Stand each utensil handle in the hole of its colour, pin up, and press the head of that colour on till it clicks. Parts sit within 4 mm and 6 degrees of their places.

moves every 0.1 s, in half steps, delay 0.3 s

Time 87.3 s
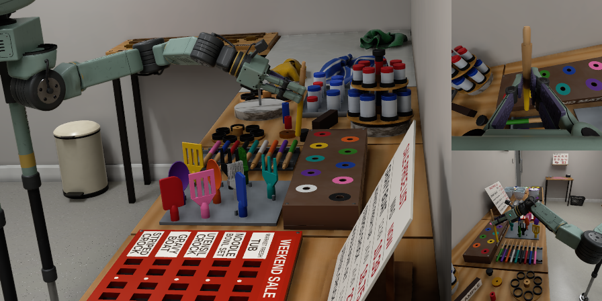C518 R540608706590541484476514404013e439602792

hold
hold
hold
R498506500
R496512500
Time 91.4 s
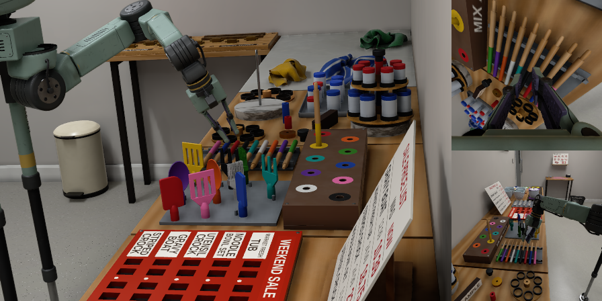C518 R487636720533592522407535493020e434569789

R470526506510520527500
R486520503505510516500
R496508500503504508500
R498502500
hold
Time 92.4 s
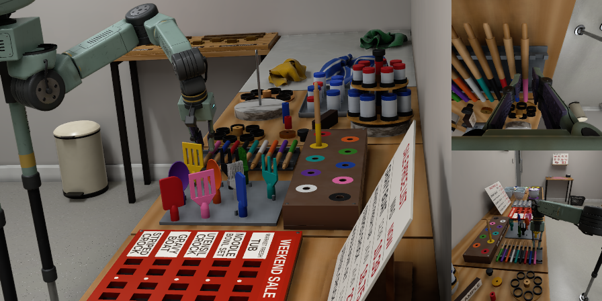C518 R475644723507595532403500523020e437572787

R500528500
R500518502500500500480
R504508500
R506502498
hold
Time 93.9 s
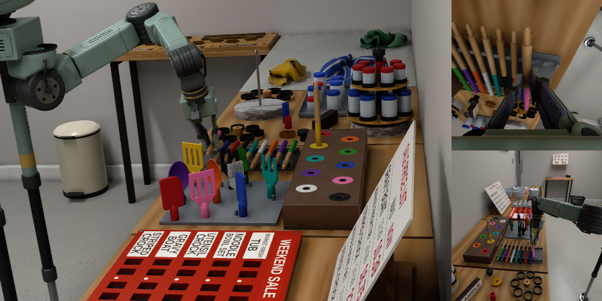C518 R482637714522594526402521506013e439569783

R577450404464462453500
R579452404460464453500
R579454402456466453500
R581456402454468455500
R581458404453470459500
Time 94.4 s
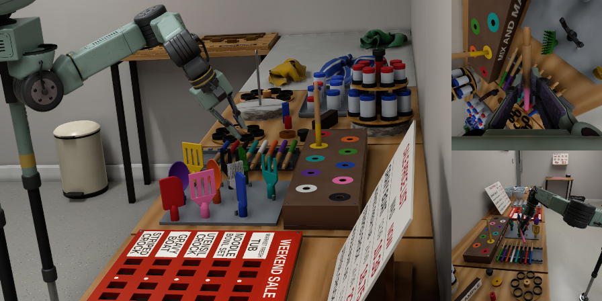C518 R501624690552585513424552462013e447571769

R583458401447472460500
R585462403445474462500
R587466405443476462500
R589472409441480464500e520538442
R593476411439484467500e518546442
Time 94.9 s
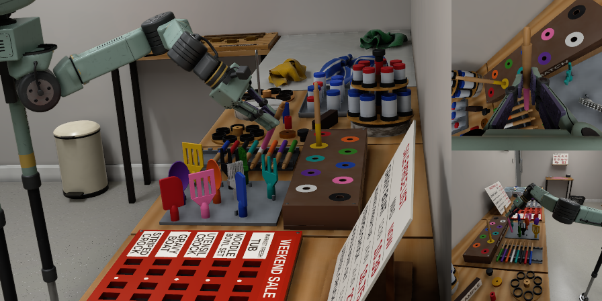C518 R521613664576565497457547422013e453576754

R595490427442488470500e516558449
R590508443448492474500
R572518466462494481500
R543516485479498490500
R522510496490500495500
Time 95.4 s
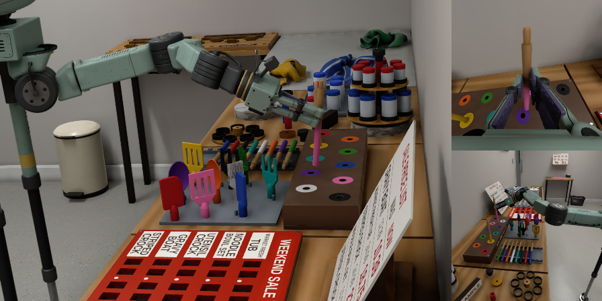C518 R544608644591539483478509403013e457588739

hold
hold
hold
R500508502
R500514502
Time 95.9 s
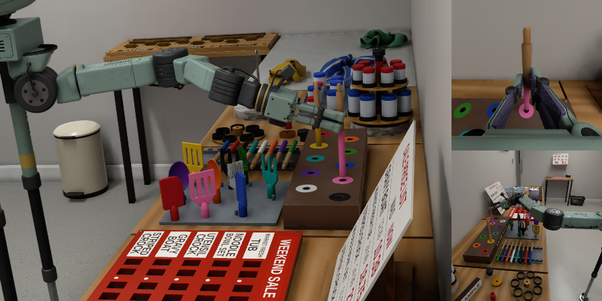C518 R550611641593532480479500402013e458594737

R500518500
R500520500
R500528500
R500536500
R500540500
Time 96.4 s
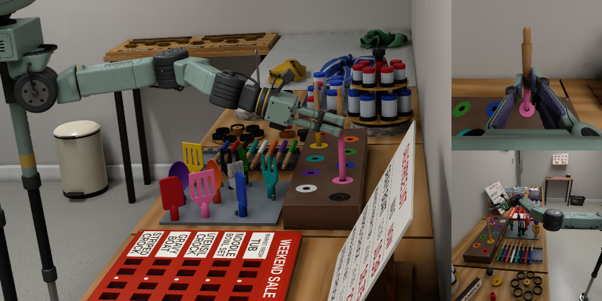C518 R550614642592533480479500402013e458595737

R500540500
R500534500
R500520500
R500510500
hold
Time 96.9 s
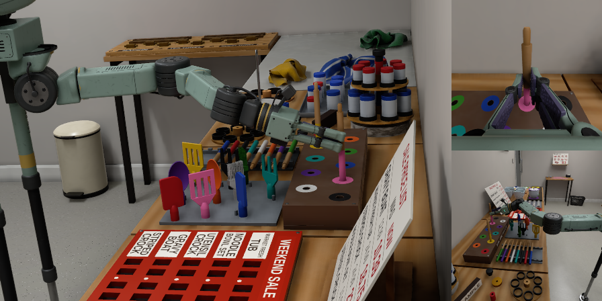C518 R550623642593533480479500402013e458601737

hold
hold
R500500500500500500510
R500500500500500500507
hold
hold
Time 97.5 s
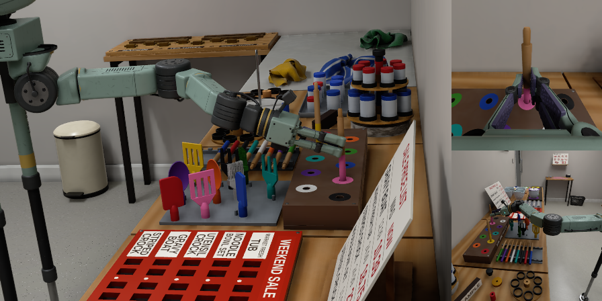C518 R550624642593532480479500402013e458601737

R492498501
R478496504502500500500e501490514
R455492509512502505500
R427488520529504514500
R408488535546508521500
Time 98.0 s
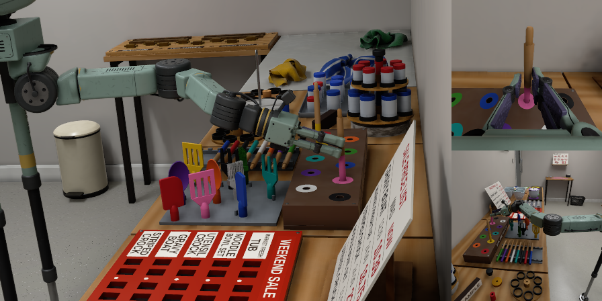C518 R548624642593532480479500402020e458601738

R398490552558512526500e489418537
R401496570560514530500
R408498581561518533500
R413502593561522537500
R419504598559524538500
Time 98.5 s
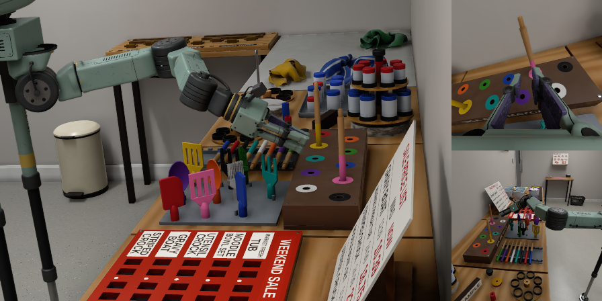C518 R526622653585552490469533411020e456585747

R426506602555526538500
R430508606551528540500
R432510607550532544500
R434512607546534547500
R436516607542536547500
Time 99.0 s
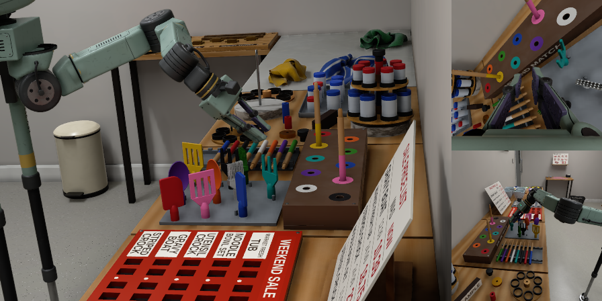C518 R506623678564576506438556445020e449571763

R438520607540536547500
R438530607536540549500
R438540603532540552500e476516552
R447552590526538550500
R457566571522536546500
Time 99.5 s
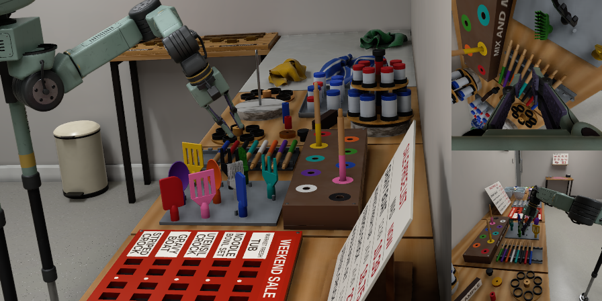C518 R491627705535591521408538489020e441567778

R470568548517530541500
R484554525510520527500
R495532508505512516500
R498514502
hold
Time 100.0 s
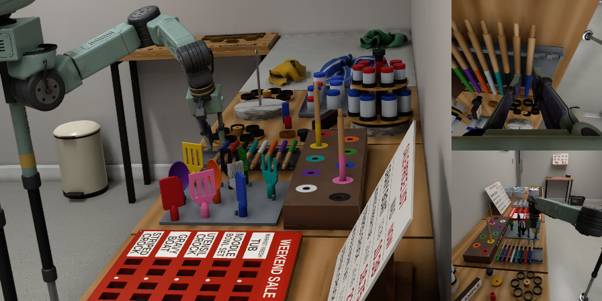C518 R481642721509595531402503521020e440574785

hold
hold
R500506500
R500514500
R498526500
R498532500
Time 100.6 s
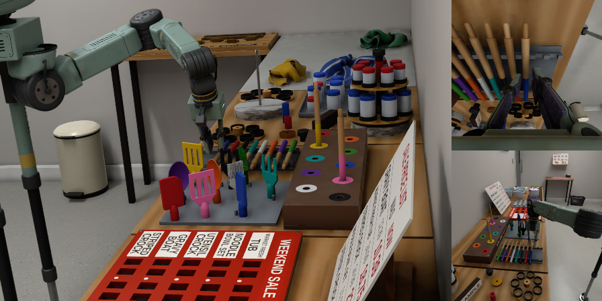C518 R481644721507595532403500523020e440575784

R500528500
R502518500500500500480
R504508500
R506504498
hold
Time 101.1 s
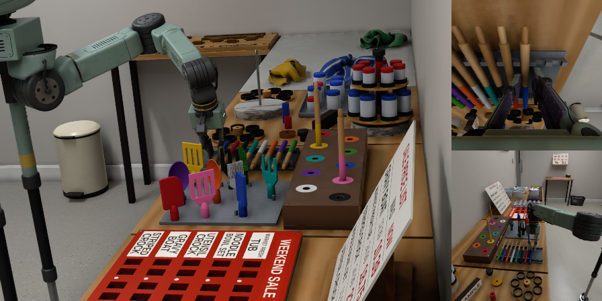C518 R481650722507595532403500523020e441578784

hold
hold
hold
hold
R502486500500498498500
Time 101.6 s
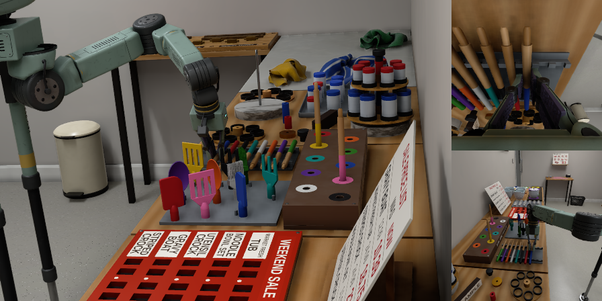C518 R482651721507595532403500523013e442578784

R504470498498496496500
R517448487493486483500
R534434473487474467500
R553430456483464455500
R566434443478460452500
R575440436472458450500
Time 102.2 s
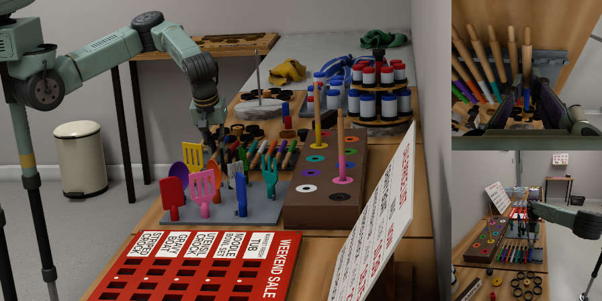C518 R484643719513595529402509516013e440574784

R579444434468460450500e514496475
R579448434464462451500
R579450432460464453500
R579454432456466455500
R581454432455466457500
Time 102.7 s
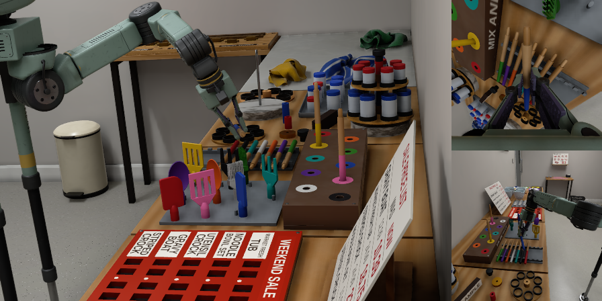C518 R501627704543589517415546475013e443570777

R581456432451468460500
R581458434449472460500
R585462435447476462500
R587466435443478462500
R591472437441480464500
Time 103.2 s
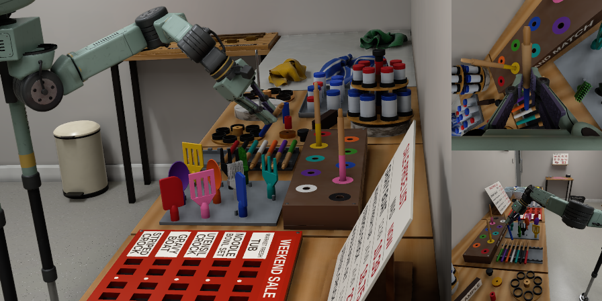C518 R521616686569572502448552433013e448574769

R594478439439482467500
R589492451444486472500
R581508464448490474500
R563518479462494481500
R541520489477498488500
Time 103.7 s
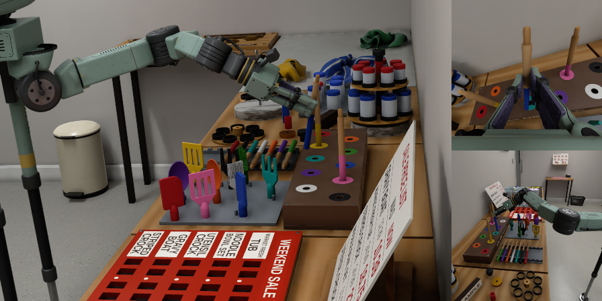C518 R544608670587547487475521406013e454589760

R520510496
hold
hold
hold
R500508500
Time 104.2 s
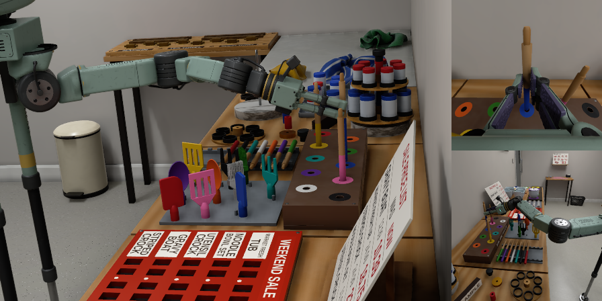C518 R555611665593533481480500402013e456599757

R500514500
R500518500
R500520500
R500528500
R500538500
R500542500
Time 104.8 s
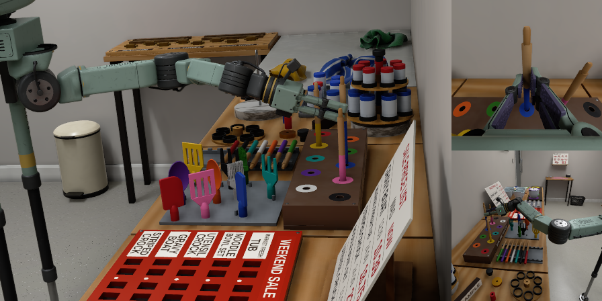C518 R555613666592533481480500402013e456601757

R500540500
R500530500
R500520500
R500510500
hold
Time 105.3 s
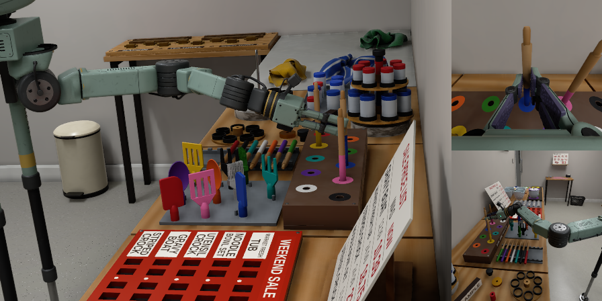C518 R555622665593533481480500402013e455606757

hold
R500500500500500500510
R500500500500500500507
hold
hold
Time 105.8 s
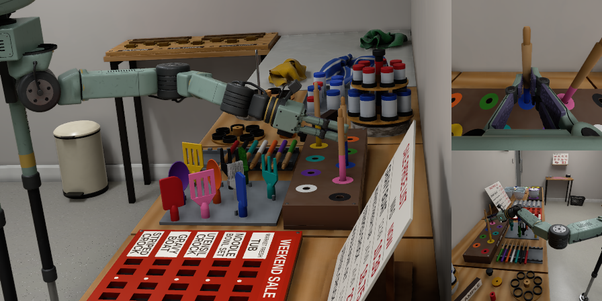C518 R555624665592533481480500402013e455607757

R498500500
R486498503e497490512
R470494506504502504500
R447490512521504510500
R429490517539506517500
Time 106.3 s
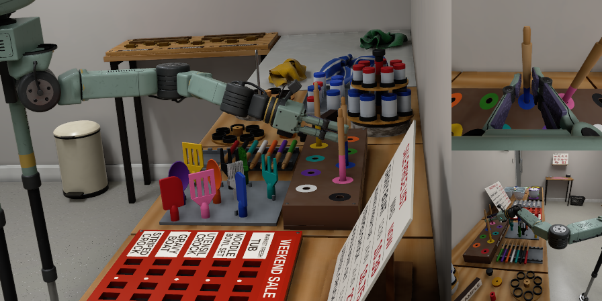C518 R554624666592533481479500402020e455607758

R418494524552510522500
R414498535558514528500
R415504543561518531500
R418508550559520536500
R420514556559522538500
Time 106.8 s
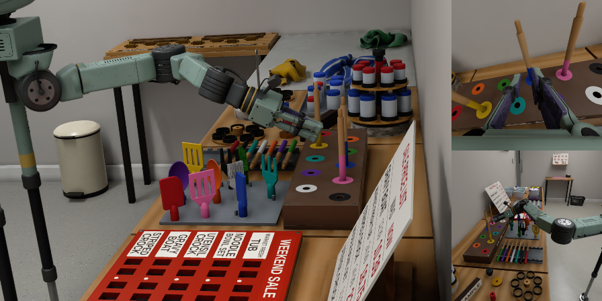C518 R539623670587548487472525407020e454596762

R424518562557526538500
R429522564553530540500
R431524567549532542500
R433526567545532543500
R435528569544534545500
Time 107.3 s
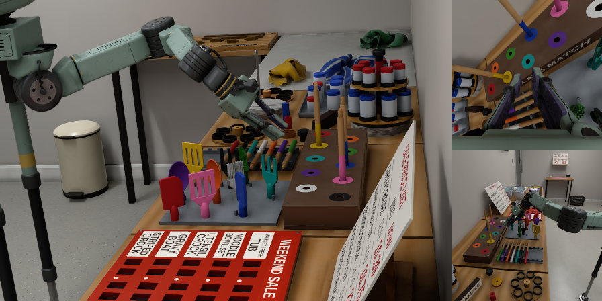C518 R517626686566575504441555441020e448576770

R439528569540536545500
R441530569536538547500
R439532571532540550500
R441534569528540550500
R445536564526538548500
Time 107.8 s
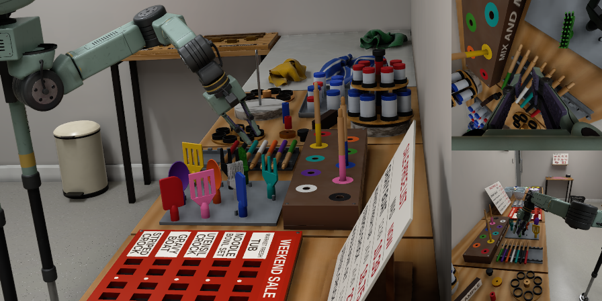C518 R501633704538590519410541484020e444571776

R452538554519534545500
R467534539513526535500
R480528524508516523500
R493514509505508510500
hold
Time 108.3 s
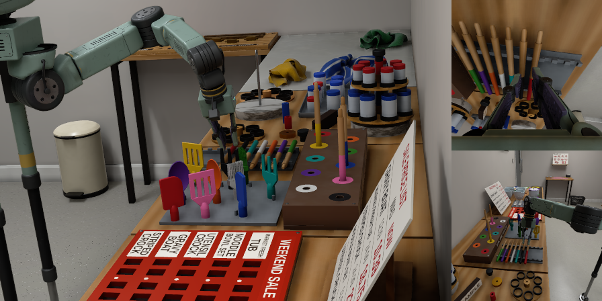C518 R489642719511595530402505519020e442574781

R500500500
hold
R500502500
R498506500
R498512500
R498524500
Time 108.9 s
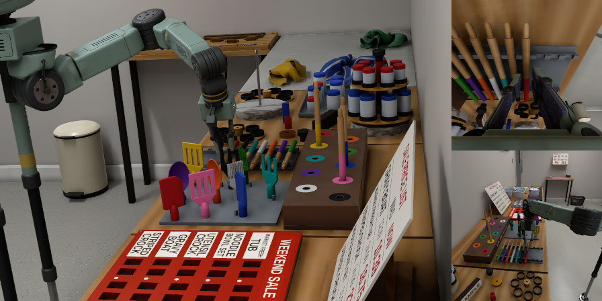C518 R488644720508595532403500523020e442575781

R498530498
R498528498500500502500
R500518500500500502480
R504510500
R506504500
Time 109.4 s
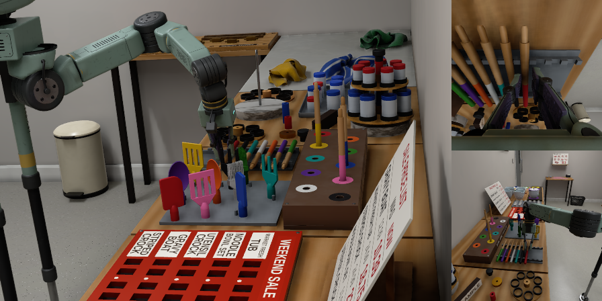C518 R487650720507595532403500523020e443577781

R504500500
hold
hold
R502486500498498498500
R504470500498494494500
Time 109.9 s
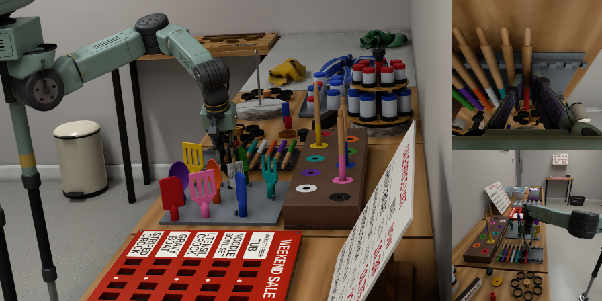C518 R488651720507595532403499523013e444578780

R514452503493484481500
R526444504487474467500
R543440507483464455500
R555442510478460452500
R563448511472460452500e471496536
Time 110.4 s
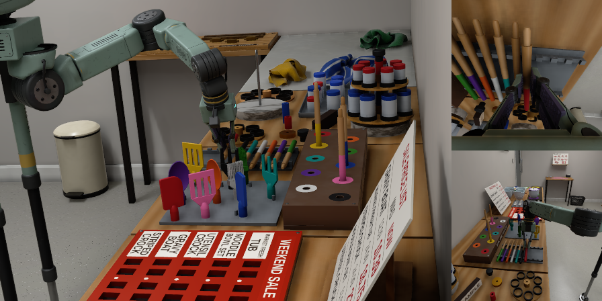C518 R491642720516595528402513512013e440573783

R567450511468462452500e473508538
R569454513464462453500
R571454513462462455500
R571456513459464457500
R571458513455466457500
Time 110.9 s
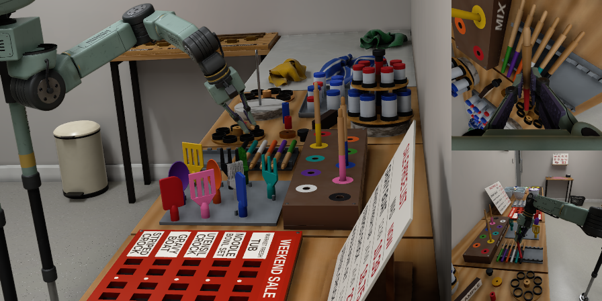C518 R507629722546587515418548471013e434572792

R573460514451470458500
R573460514449472460500
R571460513447474464500
R573462512445476466500
R573466512443480466500
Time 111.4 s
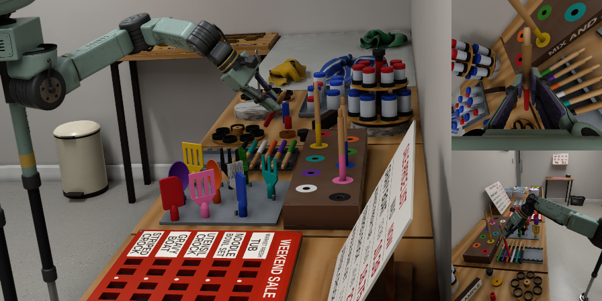C518 R525618726572569500451550429013e430582800

R575468514441482468500
R571476513444486470500
R565486511450490474500
R543506507463494483500
R520520502477496490500
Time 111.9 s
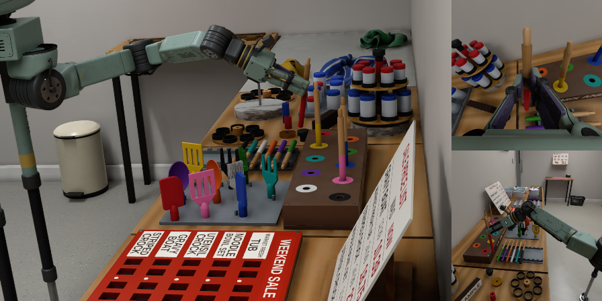C518 R544609728588544485476517404013e430602802

R504518500490498495500
hold
hold
hold
R500504498
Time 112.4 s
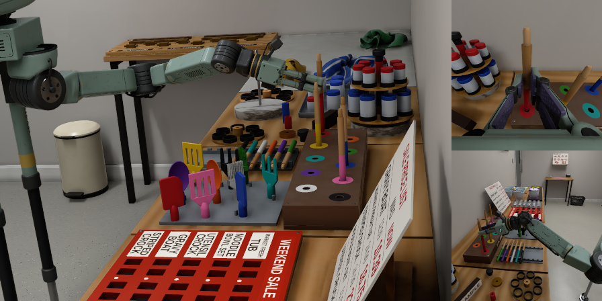C518 R550611729592533481480500402013e429614801

R500510496500502500500
R500516496
R500520498
R500526500
R500536500e496514500
R500540500e494520500
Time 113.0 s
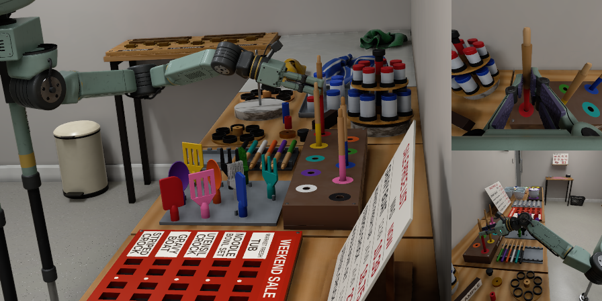C518 R550613729592533480479500402013e429616801

R500540500
R500532500
R500520500
R500510500
hold
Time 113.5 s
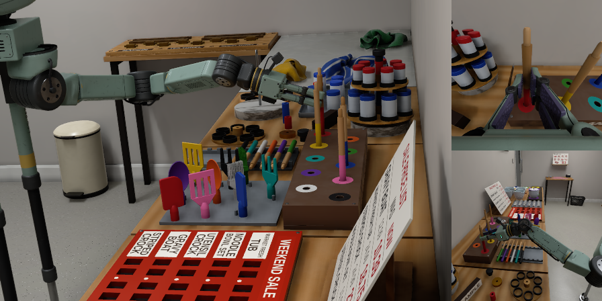C518 R550622729592533480479500402013e428622801

hold
R500500500500500500510
R500500500500500500507
hold
hold
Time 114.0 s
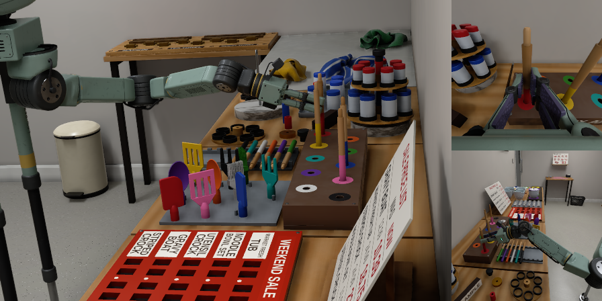C518 R550624729592533480479500402013e427623801

R498500500
R486498503502500500500
R472496506506500502500
R456494507523502510500
R444496506539506517500e492416527
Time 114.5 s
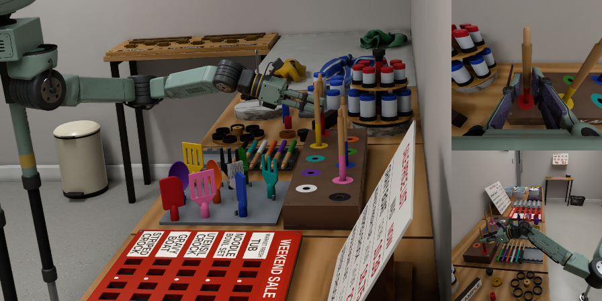C518 R549624729592533480479500402020e427623801

R438502501554512524500e498388522
R438508499560514530500e507378510
R439514493561518533500e512380493
R439516487559520534500e515394483
R441518484555524536500
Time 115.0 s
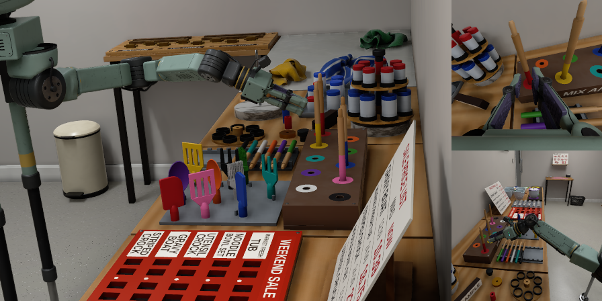C518 R535624730585551489470530410020e425603806

R440518482555528538500
R442522482551528540500
R442522480549532542500
R444522480545534543500
R444522478541536543500
